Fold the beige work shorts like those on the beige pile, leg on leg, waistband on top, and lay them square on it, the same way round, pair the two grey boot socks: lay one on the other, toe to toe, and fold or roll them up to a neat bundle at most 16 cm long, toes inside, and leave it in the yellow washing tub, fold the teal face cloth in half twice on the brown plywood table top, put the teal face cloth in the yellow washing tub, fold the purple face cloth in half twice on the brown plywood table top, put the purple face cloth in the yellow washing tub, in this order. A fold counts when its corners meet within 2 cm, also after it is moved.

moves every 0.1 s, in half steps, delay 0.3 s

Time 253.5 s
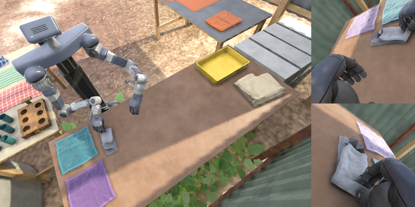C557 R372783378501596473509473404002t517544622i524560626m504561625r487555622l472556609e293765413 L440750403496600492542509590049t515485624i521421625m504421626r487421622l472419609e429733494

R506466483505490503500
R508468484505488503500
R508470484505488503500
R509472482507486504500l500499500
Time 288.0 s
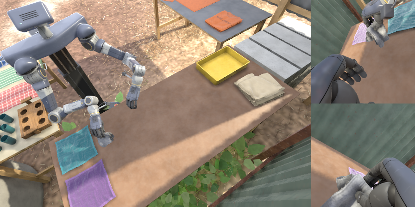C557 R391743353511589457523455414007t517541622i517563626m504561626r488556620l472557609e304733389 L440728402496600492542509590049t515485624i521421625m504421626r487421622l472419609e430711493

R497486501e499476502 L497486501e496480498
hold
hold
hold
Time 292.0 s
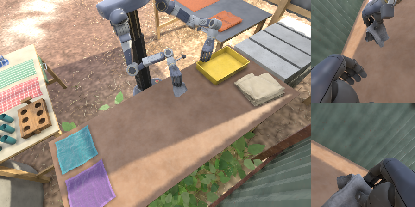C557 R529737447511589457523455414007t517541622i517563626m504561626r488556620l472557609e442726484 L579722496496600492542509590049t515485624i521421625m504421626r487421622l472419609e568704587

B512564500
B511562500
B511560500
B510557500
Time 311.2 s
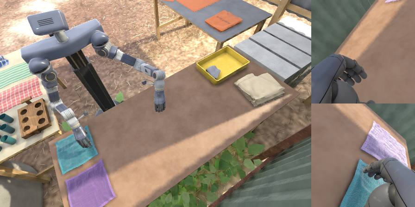C557 R349774358501600499548498412096t515490624i521603625m503603626r487604622l473600604e278755424 L483750405494600496497504600044t515483624i521423626m504423626r487423622l473421609e449729493

R489526504t500499500 L564512532502474499500t500499500i500501500m500501500r500501500l500501500
R491526502 L553510527502476500500m500501500r500501500
R493522503 L542508520502482500500
R495514503 L528504513502488500500
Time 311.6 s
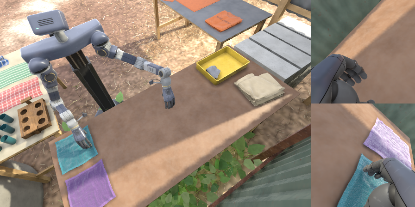C557 R347778358500600500549500413096t515489623i521605624m504606626r487607621l472603603e278755428 L499753412494600497476502597041t515481624i521425625m504425625r487424622l473422609e450727495

R498506501 L515502508
L503500503500496498500
R498500501
hold
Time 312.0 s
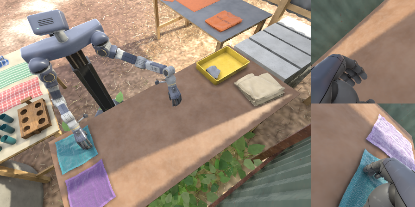C557 R346783358500600500549500413096t515488623i521605624m504606626r487607621l472604603e280757433 L509756417493600497462500592041t515481624i521425626m504425625r487425622l473422609e452725495

L498498501
hold
R498502501
hold
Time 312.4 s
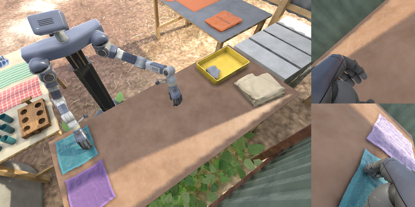C557 R346783358500600500549500413096t515488623i521605624m504606626r487607621l472604603e280757433 L510756417494600497460500592041t515481624i521425626m504425625r487425622l473422609e451725495

R498502501
hold
R498502501
hold
R498502501
hold
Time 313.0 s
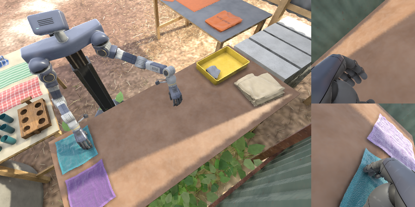C557 R346783358500600500549500413096t515488623i521605624m504606626r487607621l472604603e280757433 L510756417494600498461500592041t515481624i521425626m504425625r487425622l473422609e451725495

R498502501
hold
R496502501
hold
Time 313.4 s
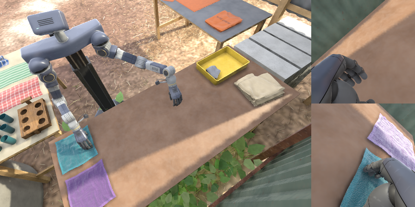C557 R346784358500600500549500413096t515488623i521605624m504606626r487607621l472604603e280757434 L510756417494600498461500592041t515481624i521425626m504425625r487425622l473422609e451725495

R498500501
hold
hold
hold
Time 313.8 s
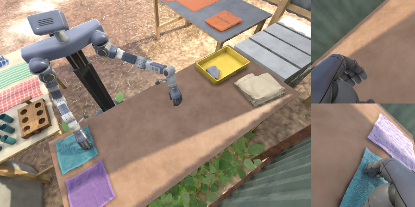C557 R346784358500600500549500413096t515488623i521605624m504606626r487607621l472604603e280757434 L510756417494600498461500592041t515481624i521425626m504425625r487425622l473422609e451725495

R498502501
hold
R500502502
R501502502
R505502505
R510500511
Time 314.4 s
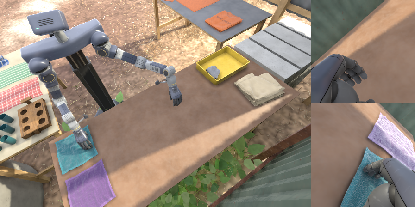C557 R346785358500600500549500413096t515488623i521605624m504606626r487607621l472604603e280757434 L510756417494600498461500592041t515481624i521425626m504425625r487425622l473422609e451725495

R517502514
R523502518m501500500
R526502520
R531502526
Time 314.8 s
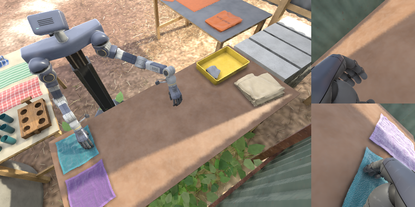C557 R348785360500600500549500413096t515488623i521605624m503606625r487607621l472604603e282758435 L510756417494600498461500592041t515481624i521425626m504425625r487425622l473422609e451725495

R533502526
R533502526
R535504525m501499500
R535504525
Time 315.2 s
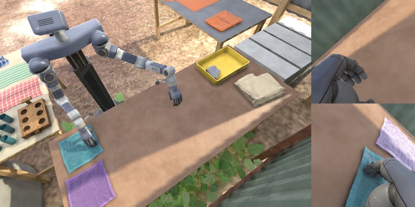C557 R355785365500600500549500413096t515488623i521605624m504607625r487607621l472604603e285758435 L510756417494600497461500592041t515481624i521425626m504425625r487425622l473422609e451725495

R533504524
R533504524
R535502525
R536504523m501498501
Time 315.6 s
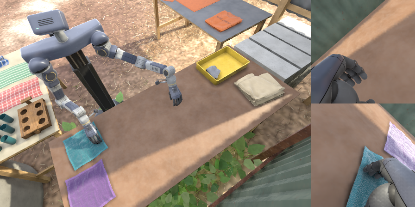C557 R362785369500600500549500413096t515488623i521605624m504607625r487607621l472604603e286758433 L510756417494600497461500592041t515481624i521425626m504425625r487425622l473422609e451725495

R534504522
R536504523
R538504523m501497501
R536504523t501500500
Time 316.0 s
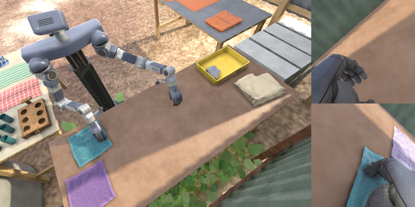C557 R370785374500600499549499413096t515488623i521605624m504607625r487607621l472604603e288758428 L510756417494600497461500592041t515481624i521425626m504425625r487425622l473422609e451725495

R536504523
R536504523m501497501
R536504523
R536504521
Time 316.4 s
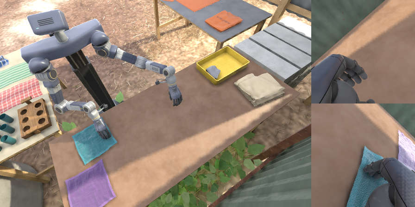C557 R380785379500600499549499413096t515488623i521605624m504607625r487607621l472604603e292756419 L510756417494600497461500592041t515481624i521425626m504425625r487425622l473422609e451725495

R536504521
R536504521
R536504523
R536504521
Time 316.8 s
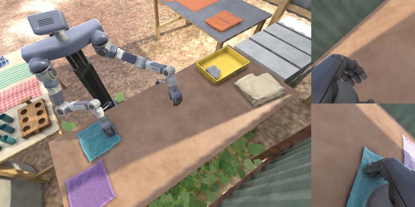C557 R387785383500600499549499413096t515488623i521605624m504606625r487607621l472604603e296754414 L510756417494600497461500592041t515481624i521425626m504425625r487425622l473422609e451725495

R536502521t501501500
R536502521
R536504521
R536504521
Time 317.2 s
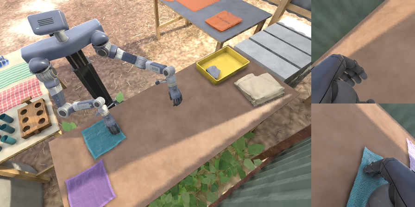C557 R395785387500600499549499413096t515488623i521605624m504606625r487607621l472604603e303752409 L510756417494600497461500592041t515481624i521425626m504425625r487425622l473422609e451725495

R536502521t501501500
R537502519
R537504519
R537504519t499499500
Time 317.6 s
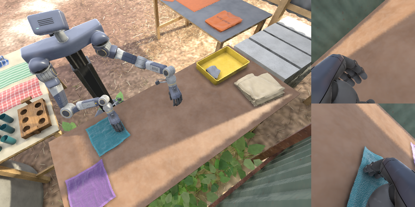C557 R403785391500600499549499413096t515488623i521605624m504606625r487607621l472604603e311749406 L510756417494600497461500592041t515481624i521425626m504425625r487425622l473422609e451725495

R537502519m502498500
R537502517
R538502515502498500500
R538502515
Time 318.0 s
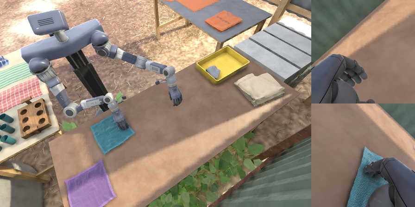C557 R412785395500600499549499413096t515488623i521605624m504606625r487607621l472604603e320746405 L510756417494600497461500592041t515481624i521425626m504425625r487425622l473422609e451725495

R540502515m501500501
R540502514502498499500
R540502512
R540502512m500499501
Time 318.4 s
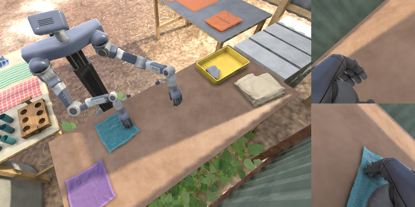C557 R421785399500600499549499413096t515488623i521605624m505605625r487607621l472604603e331742406 L510756417494600497461500592041t515481624i521425626m504425625r487425622l473422609e451725495

R541502510502498500500t501501500
R541502510
R539502509
R537502509m501499500
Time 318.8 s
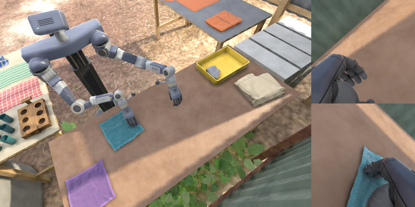C557 R431785401500600499550499414096t515488623i521605624m504606626r487607621l472604603e339737408 L510756417494600497461500592041t515481624i521425626m504425625r487425622l473422609e451725495

R533502508
R527502506502498499500
R519502505t500499501
R512502503
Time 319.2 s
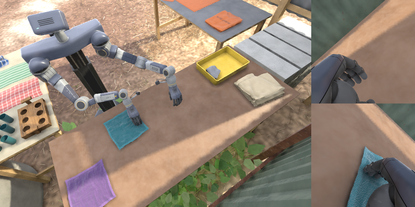C557 R438785403500600499550499414096t515488623i521605624m504606625r487607621l472604603e346734410 L510756417494600497461500592041t515481624i521425626m504425625r487425622l473422609e451725495

R506502501
hold
Rt500501500
hold
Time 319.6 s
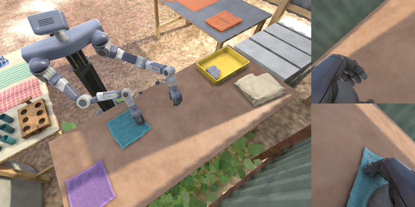C557 R442785404500600499551499414096t515487622i521605624m504606625r487607621l472604602e350731413 L510756417494600497461500592041t515481624i521425626m504425625r487425622l473422609e451725495

Rt500502500
hold
Rt500503501
Rt501503501
Rm502500501
hold
hold
Rm501499500
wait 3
Rm500499500
hold
hold
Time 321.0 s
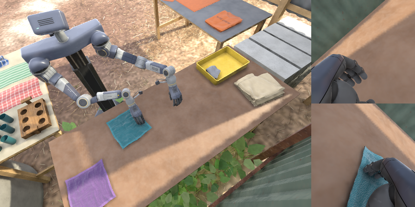C557 R443785404501600499551499414096t516491623i521605624m504606625r487607621l472604603e350731413 L510756417494600497461500592041t515481624i521425626m504425625r487425622l473422609e451725495

Rm500498501
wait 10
Rm500498501
hold
hold
hold
hold
hold
hold
R496500499t500505502i500496501m500492500r501495500l500497501
R496496499t500506502m500491500l500497502
R499492498m500491500r500496500
R499486498502500500500i500499500m500498500r500497500l500501500
R496478499t499499500i500499500r500499500l500499501 L496498501
R496472499i500499500m500500499r500498500l500497501 L494498499
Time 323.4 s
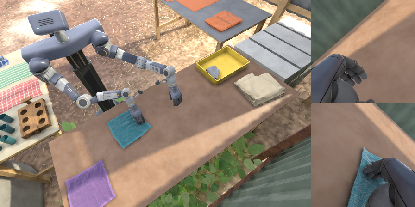C557 R443785404500600499551499414091t516494625i521601625m504599625r488602621l472601604e350731413 L510756417494600497461500592041t515481624i521425626m504425625r487425622l473422609e451725495

R498472500i500498500m500501500r500499500l500498501 L492498498
R496474499t500502500i500496500m500498500r500496500 L491498496
R490476489500498500500t500504501i500498501l500498501 L489498495
R481476477502496500500t500514502i500494501m500495500r500495500l501495502 L487498495
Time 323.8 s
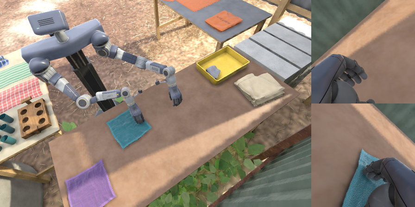C557 R443780404500600500551500414090t515494625i521600625m504598625r488600621l472599605e350730412 L509756417494600497461500592041t515481624i521425626m504425625r487425622l473422609e451725495

R468478460501494502500t500502499i500496500l500499500 L482500490500498500500
R459480445501494502500t500502498i500499499m500495500r500495500l500498501 L474502481502496500500
R454480434502494500500t500496498i500499499m500496500l500496502 L462504469502494499500
R449482428502496500500t500502499i500497499m500495500r500495500l501493503e454510458 L452510460502494499500e492512490
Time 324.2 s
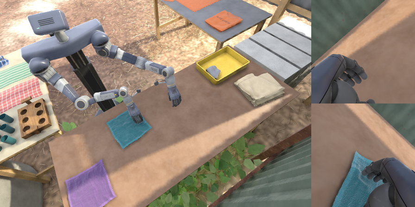C557 R439775399499600501554501416075t515504626i521593626m504594625r488594621l472596606e347730407 L507756415494600498460500592041t515481624i521425626m504425625r487425622l473422609e450727495

R449484426502496500500t500505500i500496500m500496500r500496500 L440514451502494499500
R452488425501494502500t500506500i500495500m500495500r500495500l500494501 L431516445502494499500
R459490431t500506500i500494500m500496500r500496500 L427518442502494499500
R466494436502496500500t500505500i500495500m500495500r500495500l500496500 L425520441502494499500
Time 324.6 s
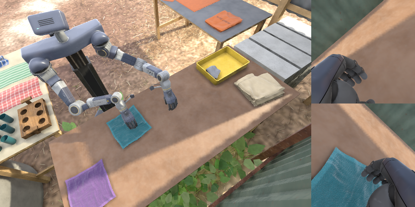C557 R430771385499600502556502417073t515502624i521591625m504589625r488590621l473591609e339733401 L499758408494600499457498590041t515481624i521425626m504425625r487425622l473422609e449729493

R473496442502496500500t500501500i500499500m500499500l500498500 L427520442502494499500
R477498447502496500500t500510500i500495500m500497500r500496500l500497500 L430518447502494499500e489504467
R483498449500496500500t500503500i500496500m500497500 L437518454502494499500
R483500449500496500500t500507500i500496500r500496500l500496500 L443518462502496499500
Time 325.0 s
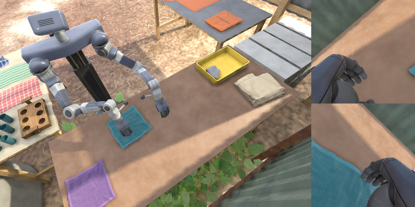C557 R422770369498600504560504420060t515509624i521585625m504583625r488583621l473585609e329734394 L482763394496600501452497588041t515481624i521425626m504425625r487425622l473422609e445733486

R485502449500496500500t501518497i500489499m500493499 L447518465502496499500
R489504452t500503500i500495500m500495500r500496500l500497500 L452516468502496499500
R492504455502498500500t500503500i500497500m500497500l500498500 L457516473502496500500
R495504462502496500500t499494501m500498500r500497500l500497500 L462514477500496500500
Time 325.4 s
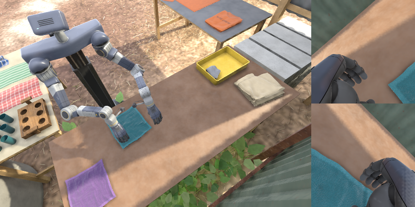C557 R419770359497600504562505422049t515516624i521580625m504581625r488580621l473581609e327733392 L471767385496600503449496586041t515481624i521425626m504425625r487425622l473422609e443734481

R495506468l500498500 L469512482500496498500
R498504475t500498500m500501500 L477508486
R497502485i500499500m500499500 L483504492500498500500
R499500494500498500500 L491502496
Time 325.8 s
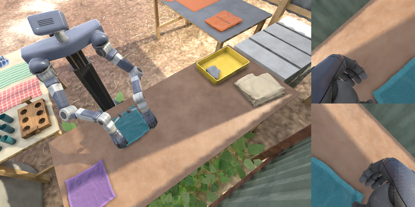C557 R418772349496600505564506423040t515520624i521575625m504575625r488576621l472577609e327730390 L462771379497600504446495584041t515481624i521425626m504425625r487425622l473422609e439736475

R499500498 L494500499
hold
hold
R498504501 L498504501
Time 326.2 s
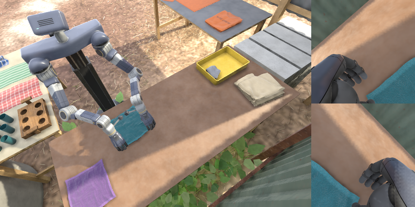C557 R418772346496600505564507424040t515520624i521574625m504574625r488575621l472577609e328729389 L459772377497600504445495583041t515481624i521425626m504425625r487425622l473422609e438736474

R498510501498502500500 L499510504
R497518503e498500500 L499518504500498498500
R497522503498502500500 L499522504499498498500
R497524503499504498500 L497526503e497506505
R497524503497502497500 L497526505498498500500e499504506
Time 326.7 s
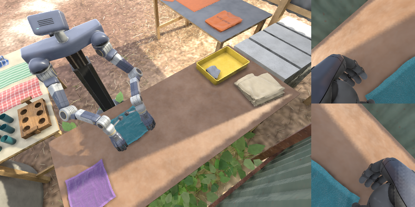C557 R418773346496600505564506423040t515520624i521574625m504574625r488575621l472577609e328729389 L459773377497600504445495583041t515481624i521425626m504425625r487425622l473422609e438736474

R497524503496502499500 L497524505e495506505
R498522501 L497522503499498498500
R497520503498502500500 L499518504
R498514501499502498500 L499514504
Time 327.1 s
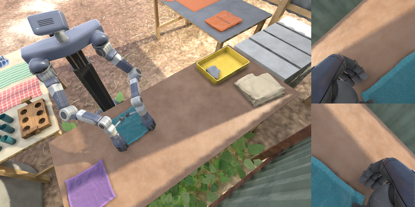C557 R418779346498600503563504422040t515520624i521574625m504574625r488575621l472577609e327731391 L459779378498600503444496582041t515481624i521425626m504425625r487425622l473422609e437738476

hold
hold
R498498501
hold
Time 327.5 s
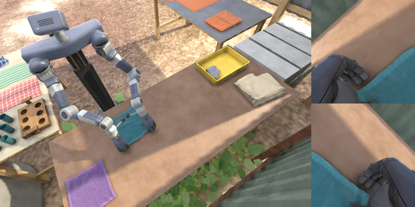C557 R418783347498600502561503421040t515519624i521574625m504574625r488575621l472577609e327732392 L459783379498600502443497582041t515481624i521425626m504425625r487425622l473422609e435740477

hold
L498502500
R498500501 L498504501
R498502501 L498506501
L498506501
L498506501
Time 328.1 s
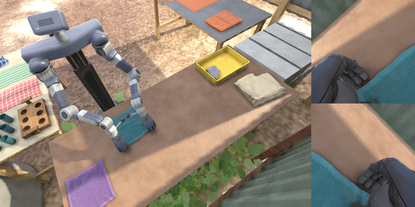C557 R417784347498600502561502421040t515519624i521574625m504574625r488575621l472577609e327733392 L459784379499600503443497582041t515481624i521425626m504425625r487425622l473422609e435740477

R498500501 L498504501
R498502501 L498506501
hold
R500502500
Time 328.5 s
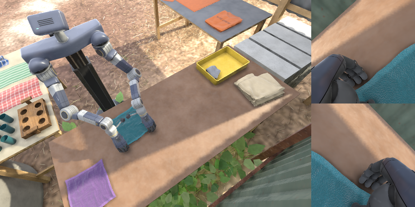C557 R417784347498600502561502421040t515519624i521574625m504574625r488575621l472577609e327733392 L459785379499600502443497582041t515481624i521425625m504425625r487425622l473422609e435740477

R500502500 Lt500499500
hold
R498500501
R498502501 L498506501
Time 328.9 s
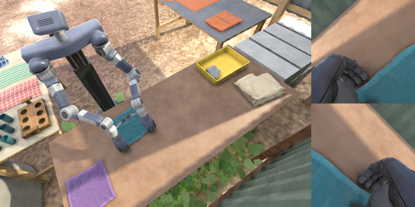C557 R418785347498600502561502421040t515519624i521574625m504574625r488575621l472577609e327733392 L459785379499600502443498582040t515481624i521426625m504426625r487425622l473422609e435740477

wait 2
Rt500502500i500498500m500498500r500497500l500497500 L497508503t500497500i500502500m500502500r500503500l500503500
R498500501t501506500i500497500m500499500r500494500l500494500 L497506505t500493499i500503500r500506500l500507500
R495500505t501516497i500492499m500497499 L494506507t501485497i500507499m500504499r500506500
Rt502527492i500486497m500493498r500496500l500496500 L494508509t502474493i500515497m500507498r500504500l500504500
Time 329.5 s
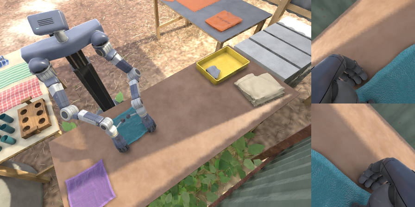C557 R417785347499600502561502421039t515520624i521574625m504574625r488575621l472576609e327733392 L459785378499600502443498582040t515481624i521426625m504426625r487426622l473423609e435740477

R495500505t503528490i499485496m500491498r500496500l500497500 L494506509t504466486i499521494m500511497r500503500l500503500
R494500507t503527488i499484495m500489498r500496500l500496500 L494506509t503472487i499519494m500510497r500504500l500504500
R494502507t502516493i500488496m500491498r500495500l500494500 L494502507t502484492i499512496m501509498r500506500l500506500
R495500505t501509497i500489497m500493499r500494500l500494500 L494504509t501490496r500505500l500505500
